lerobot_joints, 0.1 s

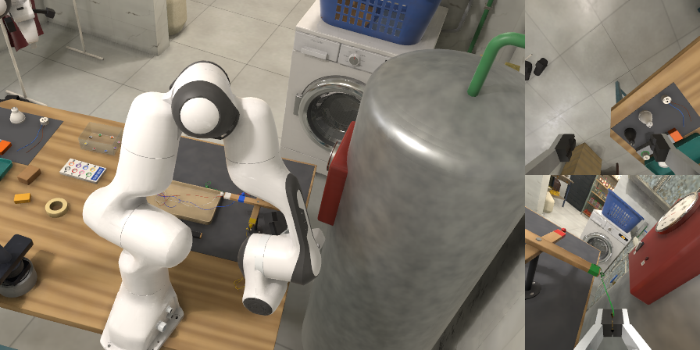R joints -10 21 -62 161 113 94 -20, 323 -657 144, 98 -3 -17, 8 -82 57, 1. L joints -64 66 84 97 -67 78 -189, 722 419 227, 6 -2 -100, -62 -79 -2, 80. Camera -526 -775 1218, 68 17 -72, 32 -95 7
{"right_j1.pos": -9.8, "right_j2.pos": 21.4, "right_j3.pos": -61.7, "right_j4.pos": 160.9, "right_j5.pos": 112.7, "right_j6.pos": 94.1, "right_j7.pos": -20.2, "right_grip.pos": 1, "left_j1.pos": -64.4, "left_j2.pos": 66.3, "left_j3.pos": 83.8, "left_j4.pos": 96.6, "left_j5.pos": -67.4, "left_j6.pos": 78.2, "left_j7.pos": -188.8, "left_grip.pos": 100}

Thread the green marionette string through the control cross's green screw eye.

{"right_j1.pos": -6.0, "right_j2.pos": 14.4, "right_j3.pos": -72.9, "right_j4.pos": 159.6, "right_j5.pos": 101.7, "right_j6.pos": 88.9, "right_j7.pos": -13.7, "right_grip.pos": 2, "left_j1.pos": -64.4, "left_j2.pos": 66.2, "left_j3.pos": 83.9, "left_j4.pos": 96.6, "left_j5.pos": -67.4, "left_j6.pos": 78.2, "left_j7.pos": -188.8, "left_grip.pos": 100}
